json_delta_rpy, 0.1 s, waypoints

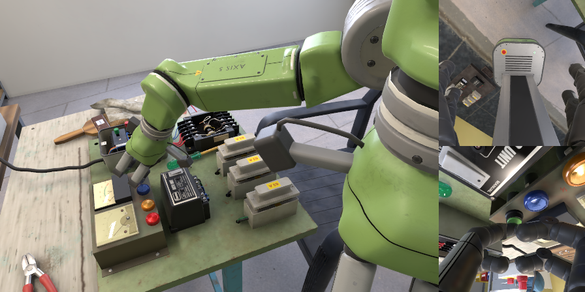R 737 -149 821, 48 0 -88, 1 100 0, 0, tips 0 2 146, 18 12 108, -18 11 108, -18 -11 108. L 310 68 1032, 0 0 -100, 0 -100 0, 126, tips 18 74 147, 18 -74 147, -18 -74 147, -18 74 147. Camera 352 218 1277, 35 -70 -62, -91 -41 -5

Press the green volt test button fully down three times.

{"right": {"position": {"x": -0.8, "y": 1.6, "z": 13.7}, "rotation": {"roll": 0.2, "pitch": 1.1, "yaw": 0.1}, "thumb": {"thumb_x": 1.0, "thumb_y": -4.1, "thumb_z": 3.0}, "index": {"index_x": 0.0, "index_y": -0.1, "index_z": -0.1}, "middle": {"middle_x": 0.0, "middle_y": -0.1, "middle_z": -0.1}, "ring": {"ring_x": 0.0, "ring_y": 0.1, "ring_z": -0.1}}, "left": {"position": {"x": 1.7, "y": 0.5, "z": -0.4}}}
